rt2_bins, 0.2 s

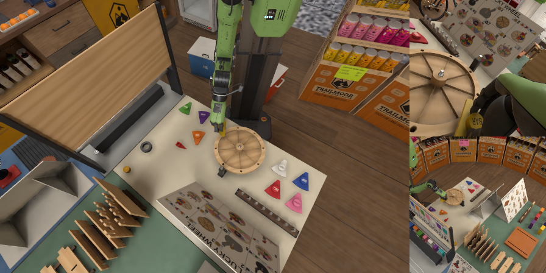R 445 -177 99, 0 4 -100, 99 -15 -1, 22, tips 15 26 124, 24 63 126, 6 64 125, -10 43 56. Base. Camera 888 -148 849, -45 -12 -89, -13 99 -6

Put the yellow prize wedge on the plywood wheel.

0 128 129 128 128 128 128 234 128 128 128 128 128 128 128 128 128 128 128 128 128 128 146
